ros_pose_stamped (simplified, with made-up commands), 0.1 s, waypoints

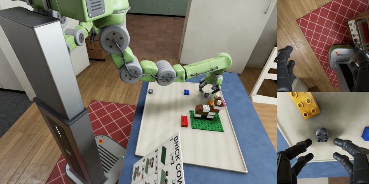R 546 -524 915, 27 11 -96, -38 93 0, 46, tips 18 -31 146, 18 31 146, -18 31 147, -18 -30 146. L 490 358 997, 0 0 -100, 0 -100 0, 126, tips 18 74 147, 18 -74 147, -18 -74 147, -18 74 147. Base. Camera -371 -637 1580, 62 44 -65, 58 -81 1
right_pose: {position: {x: 0.5465, y: -0.5245, z: 0.9147}, orientation: {x: -0.191, y: 0.970, z: 0.029, w: 0.147}}
right_gripper: {position: 0.0457}
right_thumb: {thumb_x: 0.0184, thumb_y: -0.0307, thumb_z: 0.1464}
right_index: {index_x: 0.0184, index_y: 0.0310, index_z: 0.1462}
right_middle: {middle_x: -0.0184, middle_y: 0.0310, middle_z: 0.1466}
right_ring: {ring_x: -0.0184, ring_y: -0.0303, ring_z: 0.1462}
left_pose: {position: {x: 0.4900, y: 0.3579, z: 0.9970}, orientation: {x: -1.000, y: 0.000, z: 0.001, w: 0.001}}
left_gripper: {position: 0.1261}
left_thumb: {thumb_x: 0.0184, thumb_y: 0.0740, thumb_z: 0.1466}
left_index: {index_x: 0.0184, index_y: -0.0741, index_z: 0.1465}
left_middle: {middle_x: -0.0184, middle_y: -0.0741, middle_z: 0.1465}
left_ring: {ring_x: -0.0184, ring_y: 0.0741, ring_z: 0.1465}
base: {forward: 0.0000, left: 0.0000, turn_left: 0.000}

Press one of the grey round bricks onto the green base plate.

right_pose: {position: {x: 0.5461, y: -0.5239, z: 0.9162}, orientation: {x: -0.191, y: 0.970, z: 0.029, w: 0.147}}
right_thumb: {thumb_x: 0.0184, thumb_y: -0.0306, thumb_z: 0.1465}
right_index: {index_x: 0.0184, index_y: 0.0314, index_z: 0.1462}
right_middle: {middle_x: -0.0184, middle_y: 0.0312, middle_z: 0.1460}
right_ring: {ring_x: -0.0184, ring_y: -0.0306, ring_z: 0.1463}
left_pose: {position: {x: 0.4902, y: 0.3582, z: 0.9965}, orientation: {x: -1.000, y: 0.000, z: 0.000, w: 0.000}}
base: {forward: 0.0000, left: 0.0001, turn_left: -0.001}
